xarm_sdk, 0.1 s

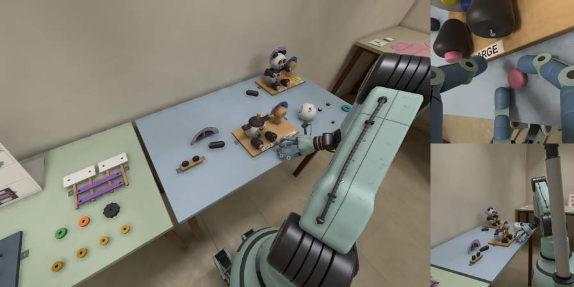R 292 -340 28, 65 45 -61, -50 -36 -79, 37, tips 0 -26 147, 23 14 146, -23 13 147. Base. Head -31 52. Camera 37 172 675, 53 -32 -79, -51 -86 0
arm.set_servo_cartesian([291.8, -340.1, 28.2, -127.9, -0.5, -55.0])
arm.set_gripper_position(224)
arm.move_thumb(0.0, -26.4, 146.7)
arm.move_index(23.5, 13.6, 146.3)
arm.move_middle(-23.2, 13.1, 146.5)
base.move(0.0, 0.0, 0.0)
head.move(-30.9, 52.0)

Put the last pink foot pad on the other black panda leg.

arm.set_servo_cartesian([291.8, -340.0, 20.2, -127.9, -0.4, -55.0])
arm.set_gripper_position(189)
arm.move_thumb(0.0, -24.5, 146.7)
arm.move_index(22.5, 12.6, 146.3)
arm.move_middle(-21.2, 12.1, 146.5)
base.move(0.2, 0.0, 0.0)
